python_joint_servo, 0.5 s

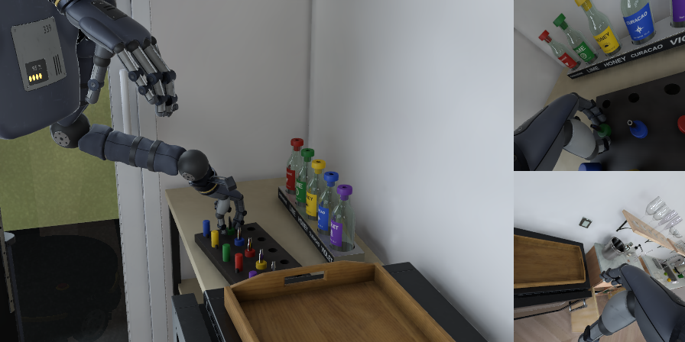R joints -7 133 23 126 101 -51 57, 456 -255 566, 0 0 -100, 100 0 0, 96, tips 15 -12 123, 21 106 124, 4 106 125, -13 107 122, -28 104 102. L joints -26 12 11 104 -20 -66 73, 298 438 37, 0 0 -100, -34 -94 0, 25, tips 15 -27 124, 24 -67 125, 7 -68 125, -10 -40 66, -22 -39 60. Torso joints 898. Base. Camera 939 -1048 819, -33 87 -36, 93 36 0
right.servo_j([-0.117, 2.318, 0.404, 2.194, 1.766, -0.885, 0.987])
right.gripper.move(0.096)
right.move_thumb(0.015, -0.012, 0.123)
right.move_index(0.021, 0.106, 0.124)
right.move_middle(0.004, 0.106, 0.125)
right.move_ring(-0.013, 0.107, 0.122)
right.move_little(-0.028, 0.104, 0.102)
left.servo_j([-0.449, 0.218, 0.189, 1.821, -0.348, -1.160, 1.280])
left.gripper.move(0.025)
left.move_thumb(0.015, -0.027, 0.124)
left.move_index(0.024, -0.067, 0.125)
left.move_middle(0.007, -0.068, 0.125)
left.move_ring(-0.010, -0.040, 0.066)
left.move_little(-0.022, -0.039, 0.060)
torso.move(0.898)
base.move(0.000, 0.000, 0.000)

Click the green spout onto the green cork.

left.servo_j([-0.449, 0.217, 0.189, 1.822, -0.349, -1.161, 1.280])
left.gripper.move(0.017)
left.move_index(0.024, -0.060, 0.125)
left.move_middle(0.007, -0.060, 0.125)
left.move_little(-0.021, -0.040, 0.059)
